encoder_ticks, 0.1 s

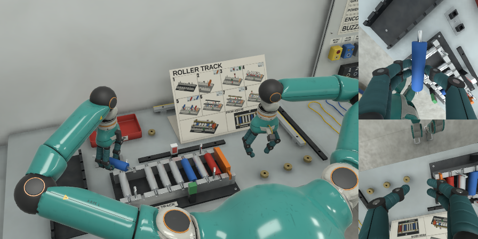R joints 125 76 -70 129 117 -93 3, 358 -155 172, 0 1 -100, 17 99 1, 35, tips 0 -26 145, 12 26 146, -12 26 146. L joints 114 93 -65 111 -69 102 6, 435 319 195, 1 1 -100, 75 -66 0, 22, tips 0 20 145, 12 -20 147, -12 -19 146. Torso joints 406. Base. Camera -404 377 1003, 75 -25 -62, -31 -95 0
3465,2911,1253,3514,3380,994,2078,35,0,-26,145,12,26,146,-12,26,146,3345,3111,1304,3313,1263,3211,2117,22,0,20,145,12,-20,147,-12,-19,146,406,0,0,2048

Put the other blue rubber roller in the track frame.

3465,2910,1253,3514,3380,994,2079,35,0,-27,145,12,25,146,-12,25,146,3349,3031,1330,3308,1261,3223,1973,7,0,5,140,12,-8,143,-12,-9,143,406,0,0,2048
